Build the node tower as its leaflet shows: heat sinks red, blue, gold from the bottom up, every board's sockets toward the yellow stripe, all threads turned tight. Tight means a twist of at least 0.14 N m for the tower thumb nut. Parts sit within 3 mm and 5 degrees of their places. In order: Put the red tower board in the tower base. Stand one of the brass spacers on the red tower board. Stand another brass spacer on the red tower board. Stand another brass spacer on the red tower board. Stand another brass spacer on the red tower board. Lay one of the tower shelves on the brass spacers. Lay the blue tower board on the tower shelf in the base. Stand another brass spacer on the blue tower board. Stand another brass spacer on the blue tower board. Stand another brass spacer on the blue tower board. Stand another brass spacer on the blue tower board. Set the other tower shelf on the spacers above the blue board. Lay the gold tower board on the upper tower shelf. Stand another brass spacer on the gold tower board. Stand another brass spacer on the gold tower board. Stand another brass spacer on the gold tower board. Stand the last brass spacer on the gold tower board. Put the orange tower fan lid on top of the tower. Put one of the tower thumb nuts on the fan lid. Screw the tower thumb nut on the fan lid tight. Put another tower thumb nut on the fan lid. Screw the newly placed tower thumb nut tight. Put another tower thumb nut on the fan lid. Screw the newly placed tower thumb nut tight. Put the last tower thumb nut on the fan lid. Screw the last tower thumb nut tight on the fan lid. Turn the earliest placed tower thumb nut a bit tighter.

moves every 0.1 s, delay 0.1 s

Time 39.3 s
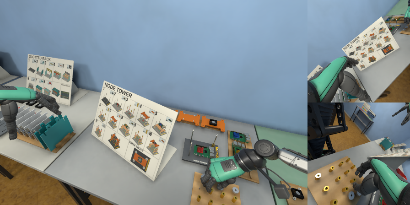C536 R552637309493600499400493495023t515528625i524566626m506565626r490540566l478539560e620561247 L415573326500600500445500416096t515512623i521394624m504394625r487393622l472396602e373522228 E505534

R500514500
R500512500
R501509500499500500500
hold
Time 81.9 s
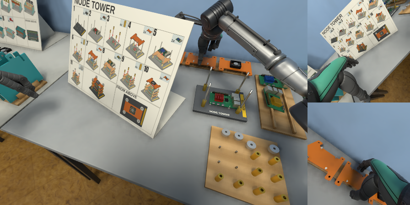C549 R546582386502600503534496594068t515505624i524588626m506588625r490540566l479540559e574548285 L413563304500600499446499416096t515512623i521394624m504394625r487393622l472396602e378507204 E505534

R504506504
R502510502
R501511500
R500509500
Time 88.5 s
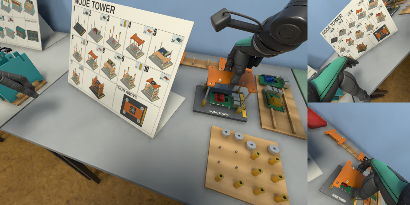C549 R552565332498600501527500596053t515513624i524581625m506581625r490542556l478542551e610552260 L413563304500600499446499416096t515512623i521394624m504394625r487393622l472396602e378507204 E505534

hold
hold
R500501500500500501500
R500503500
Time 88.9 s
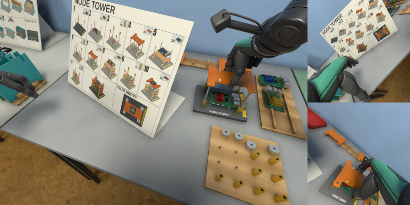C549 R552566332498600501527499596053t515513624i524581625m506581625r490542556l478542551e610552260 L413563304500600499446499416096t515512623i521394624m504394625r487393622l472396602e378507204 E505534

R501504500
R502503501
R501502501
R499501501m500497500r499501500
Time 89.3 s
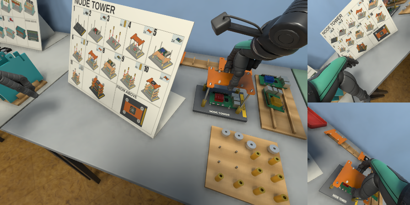C549 R552567332497600501527499596053t515512624i524580625m506580625r490542556l478542551e610552260 L413563304500600499446500416096t515512623i521394624m504394625r487393622l472396602e378507204 E505534

R499502500
R499502499
R500502499
R501502499
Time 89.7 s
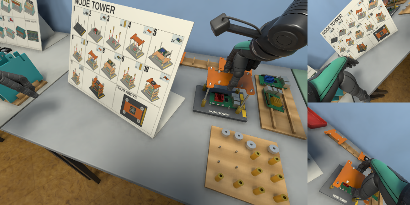C549 R552567332497600502527499596053t515513624i524581625m506581625r490543556l478542551e610553260 L413563304500600499446499416096t515512623i521394624m504394625r487393622l472396602e378507204 E505534

hold
R500500500
hold
hold
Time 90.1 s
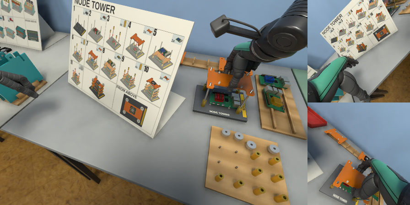C549 R552568332497600501527499596053t515513624i524581625m506581625r490543556l478542551e610553259 L413563304500600499446499416096t515512623i521394624m504394625r487393622l472396602e378507204 E505534

hold
R500505500
R500512500
R501518500
R501521500
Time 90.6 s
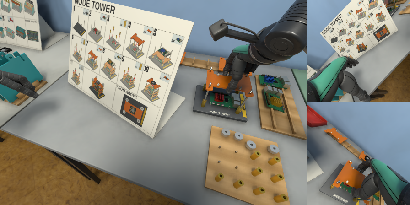C549 R552570332497600501527500596053t515513624i524581625m506581625r490543556l478542551e610554258 L413563304500600499446499416096t515512623i521394624m504394625r487393622l472396602e378507204 E505534

R500521500
R501520500
R501516500
R500511501
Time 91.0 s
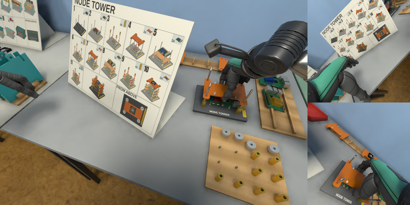C549 R552579332497600501527500596053t515513624i524581625m506581625r490543556l478542551e611557256 L413563304500600499446499416096t515512623i521394624m504394625r487393622l472396602e378507204 E505534

R500506501e502498498
hold
hold
R501500500
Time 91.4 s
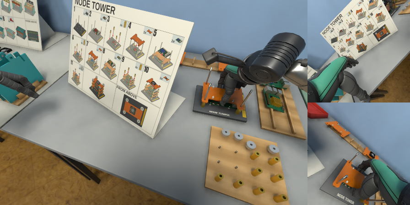C549 R552583332497600501527499596053t515512624i524580625m506581625r490543556l478542551e612557255 L413563304500600500446500416096t515512623i521394624m504394625r487393622l472396602e378507204 E505534

Rt500508500i500497500
Rt500503500i500499500m500499500
Rt500499500i500501500m500501500
Rt500499500i500501500m500502500
Rt500498500i500502500m500502500
Rt500498500i500503500m500503500
Rt500495500i500506500m500506500r500499501l500499501
Rr500500503
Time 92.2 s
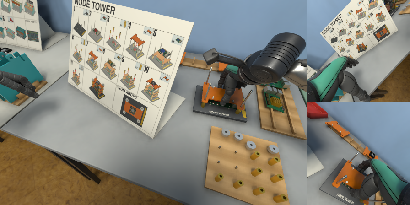C549 R552583332497600501527500596058t515509624i524583625m506583625r490543556l478542551e612557255 L413563304500600499446499416096t515512623i521394624m504394625r487393622l472396602e378507204 E505534

Ri500504500r500500504l501498505
Rr500499503l501499504
Rr501497504l501498504
Rr500498504l501498503
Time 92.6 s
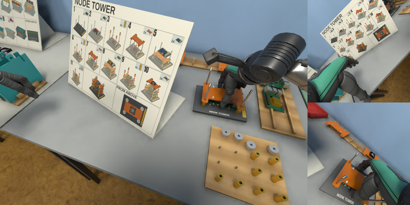C549 R552583332497600501527500596068t515505624i524588625m506588625r490542560l478540555e612557255 L413563304500600499446499416096t515512623i521394624m504394625r487393622l472396602e378507204 E505534

Rr500499505l501499503
Rr500500502
Rr500500502
Rl500501501
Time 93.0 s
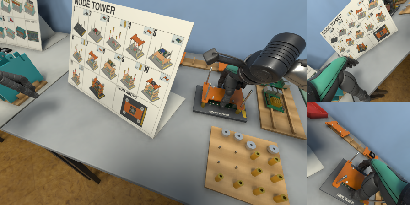C549 R552583332497600501527500596068t515505624i524588625m506588625r490540565l479538558e612557255 L413563304500600499446499416096t515512623i521394624m504394625r487393622l472396602e378507204 E505534

R500499500
R500494500
R500488500
R499481500
R500475499
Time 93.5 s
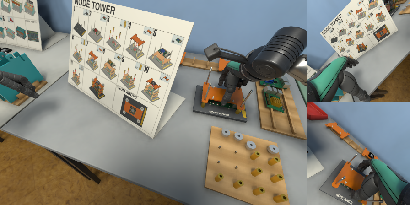C549 R552579332497600501527500596068t515505624i524588625m506588625r490540566l479539559e612556255 L413563304500600499446499416096t515512623i521394624m504394625r487393622l472396602e378507204 E505534

R500471499
R500470500
R499471500
R500473500
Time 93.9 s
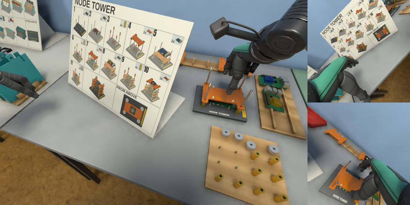C549 R552567332497600502527499596068t515505624i524588625m506588625r490540566l479539559e610553259 L413563304500600499446499416096t515512623i521394624m504394625r487393622l472396602e378507204 E505534

R500478500
R500485499
R500493500
R500497500
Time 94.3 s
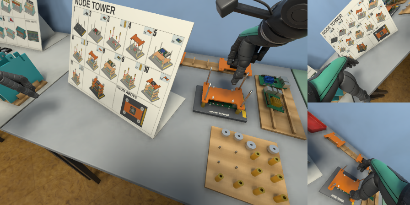C549 R552559332497600502527499596068t515505624i524588625m506588625r490540566l479539559e609550262 L413563304500600499446499416096t515512623i521394624m504394625r487393622l472396602e378507204 E505534

hold
hold
R503501501500498500500t500503500i500497500m500497500
R506502502500495500500t500509500i500492500m500492500
R512503504500491500500t500512500i500488500m500488500
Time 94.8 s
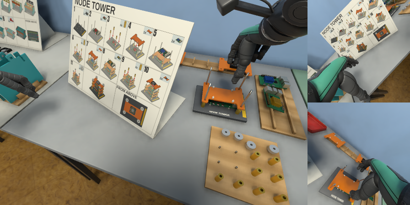C549 R552559332497600501525499597067t515506624i524588625m506588625r490540566l479539559e609550262 L413563304500600499446499416096t515512623i521394624m504394625r487393622l472396602e378507204 E505534

R517505507501487500500t499512500i500488500m500488500
R520507508500484500500t500501500i500499500m500499500
R522507508500482500500t500505499i500498499m500498499r500500498l500500499
R523507509501481500500t500502500i500497500m500497500r500500501l500500501
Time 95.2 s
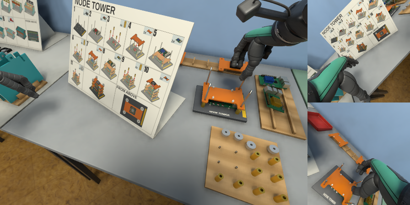C549 R559561335497600501508499600043t515518624i524576625m506575625r490540566l479539559e614550256 L413563304500600499446499416096t515512623i521394624m504394625r487393622l472396602e378507204 E505534

R523507509501482501500t500504500r500500501l500500501e512495482
R523507509501482500500t500501500i500499500m500500501r500500501
R523507509501482500500t500507499i500497499m500498499r500500498l500500498
R523507509501481500500t500501500i500499500m500499500r500500499l501500500
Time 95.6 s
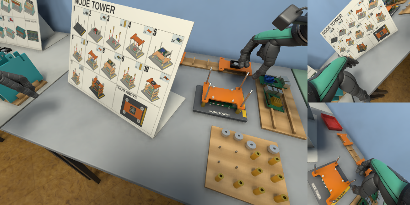C549 R568564338496600501481499598038t515520624i524573625m506573625r490540566l479539560e618548249 L413563304500600499446499416096t515512623i521394624m504394625r487393622l472396602e378507204 E505534

R523507509501481500500t500504499i500497500m500497499r500500499l500500499
R522507509501482500500t500498501i500501501m500500501r500500501l500500501
R522508509500482500500i500501500
R522508509500482499500m500501500
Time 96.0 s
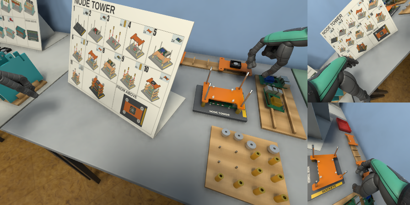C549 R578567343496600501455497589033t515524624i524571625m506571625r490540565l478539559e619549247 L413563304500600499446500416096t515512623i521394624m504394625r487393622l472396602e378507204 E505534

R523507508501481499500t500499500
R522507508501481499500
R522507509501482499500
R522507509501482499500
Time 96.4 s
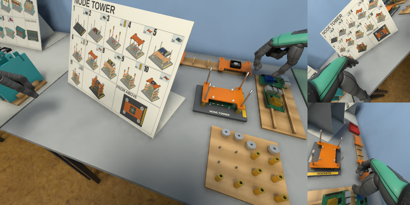C549 R588571346496600500432497574036t515521625i524572625m506572625r490540566l478539560e616550252 L413563304500600499446499416096t515512623i521394624m504394625r487393622l472396602e378507204 E505534

R522507509501481500500
R522507509501481500500
R522508509501482499500
R520509508501484499500
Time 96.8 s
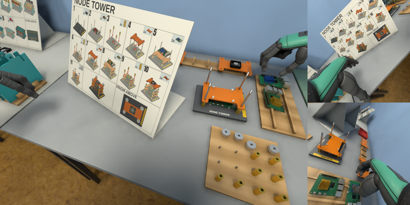C549 R597574351496600501415496552036t515521624i524572625m506572625r490540566l478539560e610548261 L413563304500600499446499416096t515512623i521394624m504394625r487393622l472396602e378507204 E505534

R516510506501486499500
R510511503500491499500
R505512501500496499500
R502508500
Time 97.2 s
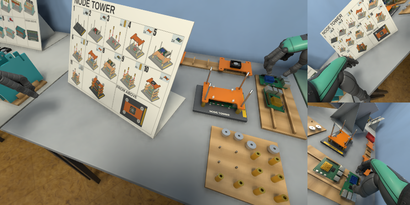C549 R604578353496600501406496534036t515521624i524572625m506572625r490540566l478539560e603542271 L413563304500600499446499416096t515512623i521394624m504394625r487393622l472396602e378507204 E505534

hold
hold
hold
R497499503500499500500
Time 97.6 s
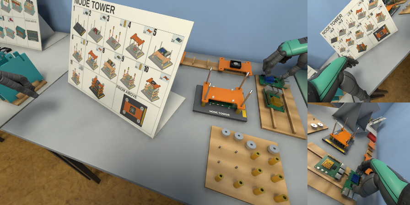C549 R605580353497600501406497534036t515521624i524572625m506572625r490540566l478539560e602542271 L413563304500600499446499416096t515512623i521394624m504394625r487393622l472396602e378507204 E505534

R494500505500498500500
R494505504
R497512502
R500513500
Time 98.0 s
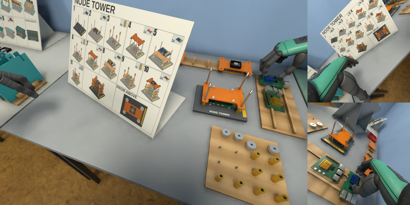C549 R603582355497600501405497532036t515521624i524572625m506572625r490540566l478539560e601541273 L413563304500600499446499416096t515512623i521394624m504394625r487393622l472396602e379507204 E505534

R500510500
R500505500
hold
hold
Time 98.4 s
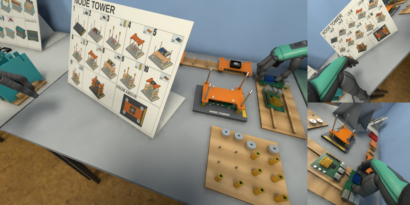C549 R603585355497600501405497532036t515521624i524572625m506572625r490540566l478539560e600543273 L413563304500600499446499416096t515512623i521394624m504394625r487393622l472396602e378507204 E505534

Rt500505500i500496500m500496500
hold
Rt500505500i500496500m500496500
Rt500505500i500496500m500496500
Rt500504500i500496500m500496500
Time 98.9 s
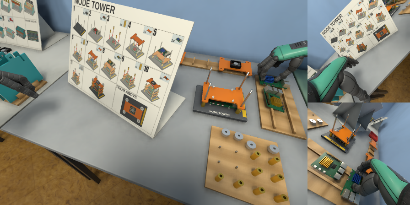C549 R603585355497600501405497532028t515525624i524569625m506569625r490540566l478539560e600543273 L413563304500600499446499416096t515512623i521394624m504394625r487393622l472396602e378507204 E505534

Rt500504500i500496500m500495500
Rt500503499i500499500m500499500
Rt501509497i499497499m500497498r500500498l501500498
Rt501516495i499494498m500495497r500500497
Rt501517495i499493498m500493497r500500497l501500497
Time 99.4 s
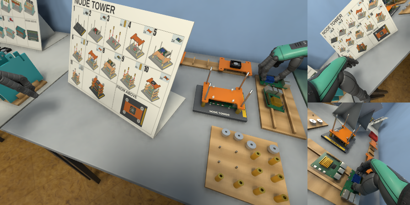C549 R603585355497600501405497532023t515528624i524566625m506566625r490540566l479539559e600543273 L413563304500600499446499416096t515512623i521394624m504394625r487393622l472396602e378507204 E505534

Ri499492498r500500497
Rm499492498r500500497l501500497
Rr500500497
Rr500500497l500500498
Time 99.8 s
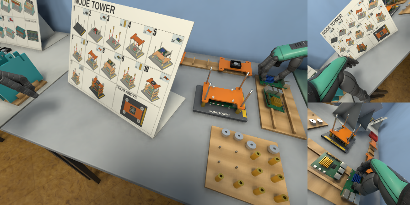C549 R603585355497600501405497532021t515529624i524566625m507566625r490540562l479539556e600543273 L413563304500600499446499416096t515512623i521394624m504394625r487393622l472396602e378507204 E505534

Rr500501497l500500498
hold
R500498500m500493497r500501498l500501498
R500495500
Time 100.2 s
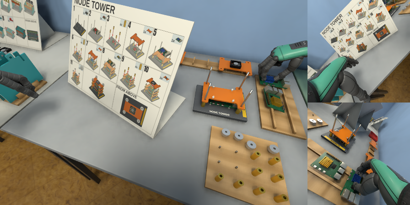C549 R603585355497600501405497532021t515529624i524566625m506565625r490540558l479539553e600543273 L413563304500600499446499416096t515512623i521394624m504394625r487393622l472396602e378507204 E505534

R500489500
R500484500r499501499l500501499
R500483499
R500487499
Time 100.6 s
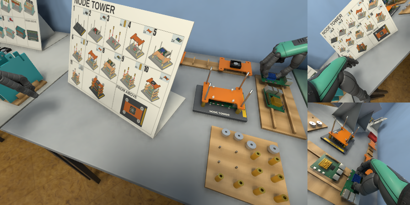C549 R603581355497600501405497532021t515529624i524566625m506565625r490541557l479540552e600541273 L413563304500600499446499416096t515512623i521394624m504394625r487393622l472396602e378507204 E505534

R500492500r500502499l500501499
hold
hold
hold
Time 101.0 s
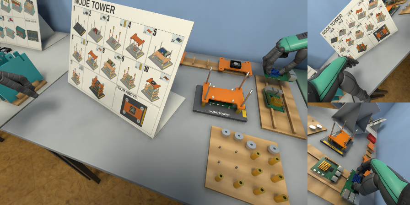C549 R603578355497600501405497532021t515529624i524566625m506565625r490543556l478542551e600540274 L413563304500600499446499416096t515512623i521394624m504394625r487393622l472396602e378507204 E505534

R500496499e499494500 L500496499501500500500
R500488499e496483500 L500489499e499492497
R499480499e491472502 L500483499e497486499
R499483499e486469504 L499484499e496484501
R500492500e485474506 L499490500e496488502
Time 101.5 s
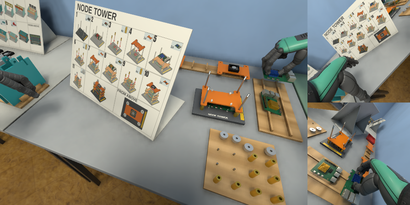C548 R603577357497600501405497532021t515529624i524566625m506565625r490543556l478542550e599538276 L413563305500600500445500416096t515512623i521394624m504394625r487393622l472396602e378508205 E505534

R500501500 L500499501
R500503501
hold
L501498500500500500500
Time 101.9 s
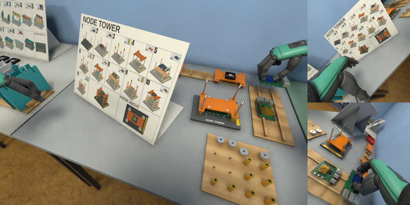C547 R603581359497600501405497532021t515529624i524566625m506565625r490543556l478542550e595537279 L413566308500600500446500416096t515512623i521394624m504394625r487393622l472396602e377510208 E505534

hold
R498497499
R495495498
R488491495500499500500
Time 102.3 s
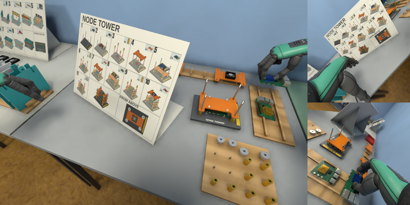C547 R603580359497600501405497532021t515529624i524566625m506565625r490543556l478542550e596537279 L414565308500600500446500416096t515512623i521394624m504394625r487393622l472396602e377510208 E505534

R479485490
R470480486
R464476484500499500500
R460476483
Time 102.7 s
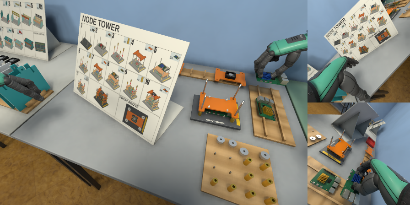C547 R594574355497600501405497531021t515529624i524565625m506565625r490543556l478542550e603544272 L414565308500600500446500416096t515512623i521394624m504394625r487393622l472396602e377510208 E505534

R458478482500499501500
R456482481500498501500
R455487481e505506492
R454492481
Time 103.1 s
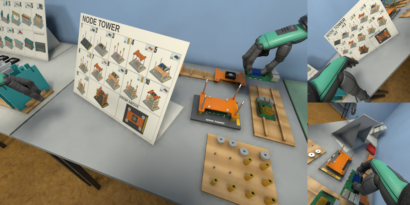C547 R576566347497600501404497529021t515529624i524566625m506565625r490543556l478542550e607549266 L414565308500600500446500416096t515512623i521394624m504394625r487393622l472396602e377510208 E505534

R454496481500499501500
R458500483500498501500
R465504486
R476508490500499500500
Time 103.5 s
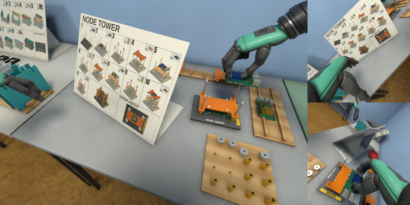C547 R557564339497600502404497527021t515529624i524566625m506565625r490543556l478542550e608552264 L414565308500600500446500416096t515512623i521394624m504394625r487393622l472396602e377510208 E505534

R489510495
R497509498
hold
hold
